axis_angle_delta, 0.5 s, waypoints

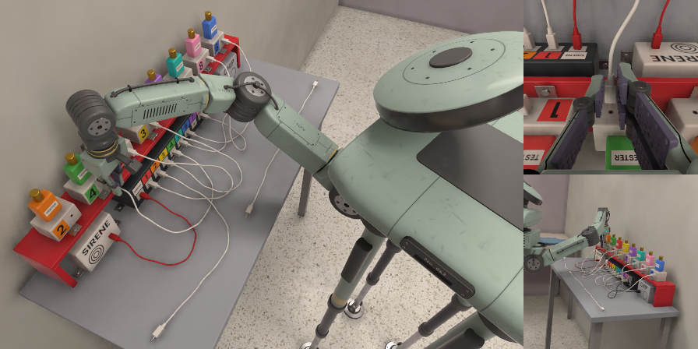R 609 452 167, 15 7 -99, -41 91 0, 13. Base. Camera -11 538 894, 45 -40 -80, -67 -74 0

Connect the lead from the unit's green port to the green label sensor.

position: 0.8 0.4 0.1; rotation: -0.06 0.99 0.13 0.4; gripper: 0.0
